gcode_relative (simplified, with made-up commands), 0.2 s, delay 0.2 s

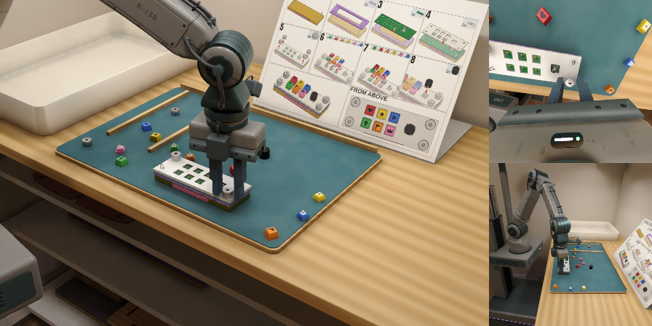R 432 -303 830, -1 0 -100, 42 -91 0, 27. Camera -167 -991 1428, 58 63 -52, 73 -68 0

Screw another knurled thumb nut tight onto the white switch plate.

G91 G1 X0.1 Y-0.1 Z8.0
